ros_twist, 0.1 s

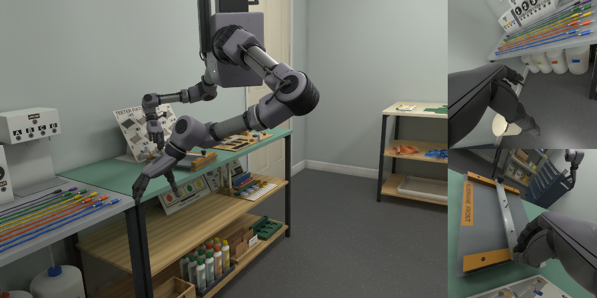R 317 -452 78, 0 0 -100, -24 97 0, 22, tips 14 28 125, 22 65 125, 5 64 125, -11 40 66, -27 38 60. L 320 389 133, 0 0 -100, -100 0 0, 96, tips 15 12 123, 26 -105 124, 5 -106 125, -16 -106 122, -40 -102 103. Base. Camera 284 1428 541, -16 -95 -26, -98 17 -4

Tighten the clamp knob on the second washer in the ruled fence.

right_twist: {linear: {x: -0.004, y: 0.003, z: 0.002}, angular: {x: -0.01, y: -0.01, z: -1.22}}
right_gripper: {position: 0.018}
right_thumb: {thumb_x: 0.007, thumb_y: 0.048, thumb_z: -0.009}
right_index: {index_x: 0.000, index_y: 0.000, index_z: 0.000}
right_middle: {middle_x: 0.000, middle_y: -0.015, middle_z: 0.001}
right_ring: {ring_x: 0.000, ring_y: 0.000, ring_z: 0.000}
right_little: {little_x: 0.003, little_y: 0.001, little_z: -0.011}
left_twist: {linear: {x: 0.000, y: 0.000, z: 0.000}, angular: {x: 0.00, y: 0.00, z: 0.00}}
left_gripper: {position: 0.096}
left_thumb: {thumb_x: 0.000, thumb_y: 0.000, thumb_z: 0.000}
left_index: {index_x: 0.000, index_y: 0.000, index_z: 0.000}
left_middle: {middle_x: 0.000, middle_y: 0.000, middle_z: 0.000}
left_ring: {ring_x: 0.000, ring_y: 0.000, ring_z: 0.000}
left_little: {little_x: 0.000, little_y: 0.000, little_z: 0.000}
cmd_vel: {linear: {x: 0.000, y: 0.000}, angular: {z: 0.00}}
